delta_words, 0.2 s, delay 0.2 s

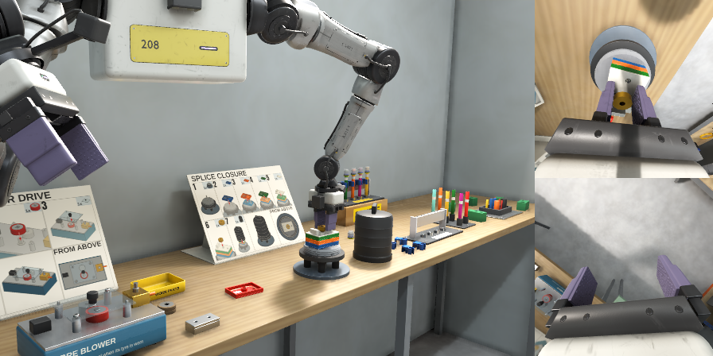R -199 65 516, 57 82 -7, 3 -10 -99, 94. L 178 361 1480, 0 100 0, 71 0 -71, 29. Base. Camera 502, 0 15 99, 100 -1 0

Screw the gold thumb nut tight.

R right 0 L right 3 down 1 near 12 cw 57 close 10 B500500500
